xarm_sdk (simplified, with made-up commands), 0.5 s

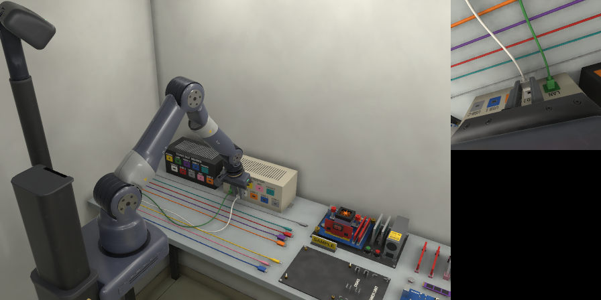R 561 -123 852, 26 -1 -97, 2 100 0, 19. Base. Camera -652 -841 1825, 74 47 -48, 54 -84 -1
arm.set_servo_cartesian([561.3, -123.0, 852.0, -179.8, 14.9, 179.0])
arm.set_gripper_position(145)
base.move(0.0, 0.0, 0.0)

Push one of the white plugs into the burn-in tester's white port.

arm.set_servo_cartesian([567.0, -121.7, 846.7, -179.8, 14.8, 179.5])
arm.set_gripper_position(0)
base.move(-0.1, 0.0, 0.0)
